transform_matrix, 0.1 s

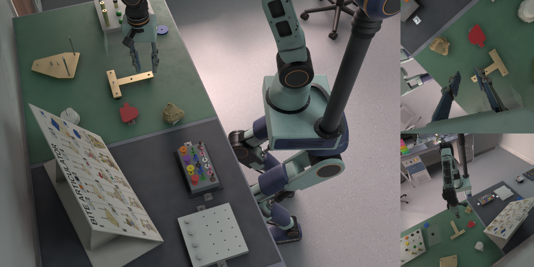R 497 -37 142, -1 0 -100, 100 -5 -1, 42. Base. Camera 325 976 1138, 0 -60 -80, -100 1 -1
matrix: 0.055 0.998 -0.009 0.497 0.998 -0.055 0.002 -0.037 0.002 -0.009 -1.000 0.142; gripper: 0.042
base: 0.000 0.000 0.000

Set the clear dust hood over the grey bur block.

matrix: -0.024 1.000 0.000 0.516 1.000 0.024 0.002 -0.088 0.002 0.000 -1.000 0.142
